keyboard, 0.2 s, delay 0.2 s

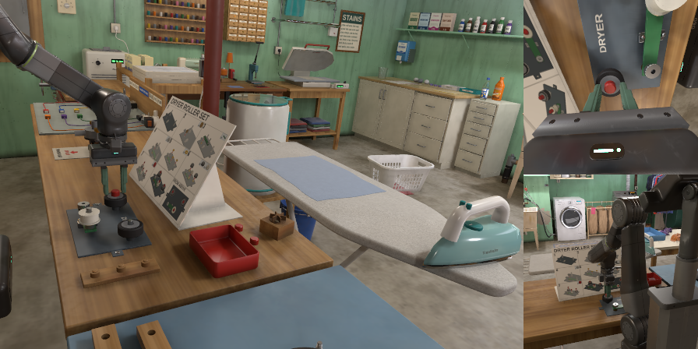R -357 436 1010, 0 100 0, -88 0 -48, 33. Base. Camera 501, 3 34 94, 100 -9 0

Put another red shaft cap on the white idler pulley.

> d16 r30 s9 i1 z7
